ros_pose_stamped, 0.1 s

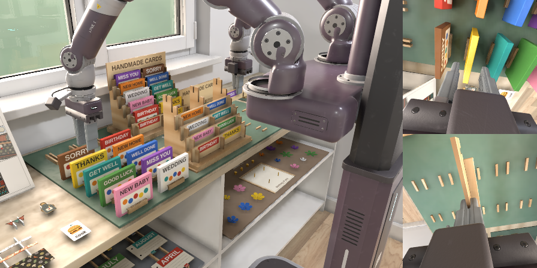R 428 -212 889, 1 -4 -100, 100 0 1, 4. L 466 422 885, 0 3 -100, -100 -1 0, 36. Base. Camera -298 857 1289, 59 -69 -42, -76 -65 1
right_pose: {position: {x: 0.4275, y: -0.2117, z: 0.8893}, orientation: {x: 0.708, y: 0.706, z: -0.010, w: 0.016}}
right_gripper: {position: 0.0038}
left_pose: {position: {x: 0.4662, y: 0.4223, z: 0.8852}, orientation: {x: -0.710, y: 0.704, z: 0.012, w: 0.012}}
left_gripper: {position: 0.0355}
base: {forward: 0.0000, left: 0.0000, turn_left: 0.000}

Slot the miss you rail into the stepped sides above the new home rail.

right_pose: {position: {x: 0.4110, y: -0.2032, z: 0.9397}, orientation: {x: 0.707, y: 0.707, z: -0.013, w: 0.012}}
right_gripper: {position: 0.0000}
left_pose: {position: {x: 0.4663, y: 0.4224, z: 0.8851}, orientation: {x: -0.710, y: 0.704, z: 0.011, w: 0.012}}
base: {forward: -0.0001, left: 0.0001, turn_left: 0.000}
